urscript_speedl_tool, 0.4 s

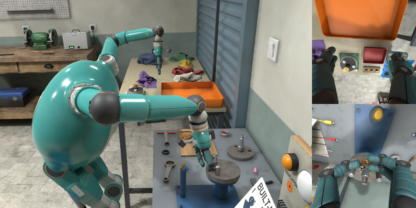R 167 583 812, 21 97 -9, -16 13 98, 14, tips 0 -16 129, 12 15 131, -12 15 131. L 8 473 1719, 1 100 0, 1 0 -100, 126, tips 0 75 145, 12 -74 147, -12 -74 147. Base. Camera 726, -1 38 92, 100 2 0

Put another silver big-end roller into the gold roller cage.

speedl(in_tool([0.007, -0.018, -0.001, 0.00, 0.00, 0.00]), a=5) # right
rq_move(227) # right
set_thumb([0.000, 0.000, 0.000]) # right
set_index([0.000, 0.000, 0.000]) # right
set_middle([0.000, 0.000, 0.000]) # right
speedl(in_tool([0.000, 0.000, 0.000, 0.00, 0.00, 0.00]), a=5) # left
rq_move(0) # left
set_thumb([0.000, 0.000, 0.000]) # left
set_index([0.000, 0.000, 0.000]) # left
set_middle([0.000, 0.000, 0.000]) # left
set_base([0.000, 0.000, 0.000])
